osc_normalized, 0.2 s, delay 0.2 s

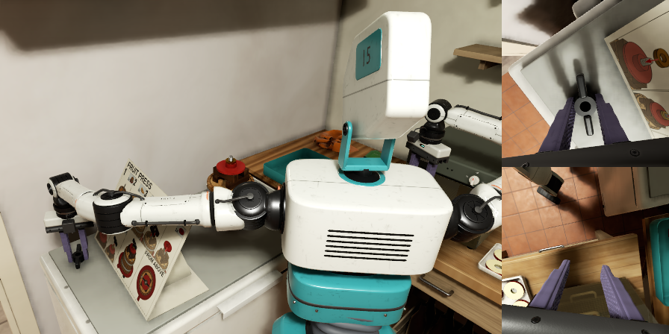R 400 -280 241, 0 0 -100, 92 40 0, 52. L 223 777 27, 0 0 -100, 35 -94 0, 33. Base. Camera -677 222 861, 88 3 -47, 5 -100 4

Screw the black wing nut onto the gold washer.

[0.000, 0.000, 0.000, 0.000, 0.000, 0.000, 0.19, 0.049, -0.033, 0.212, 0.000, 0.000, 0.000, 0.62, 0.000, 0.000, 0.000]
